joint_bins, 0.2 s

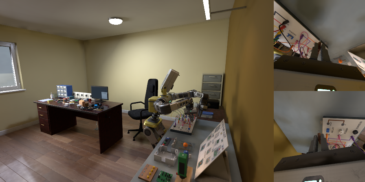R joints 110 62 -94 126 103 -79 -38, 374 -175 161, 16 24 -96, -96 -18 -21, 11. L joints 102 10 -90 77 114 -90 -78, 431 -38 161, -18 -16 -97, 56 -83 4, 11. Torso joints 321. Base. Camera 503 -1554 671, -46 87 -17, 89 46 -2

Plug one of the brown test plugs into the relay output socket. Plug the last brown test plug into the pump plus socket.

117 155 133 142 161 141 109 0 117 95 135 93 149 114 101 0 127 128 128 128
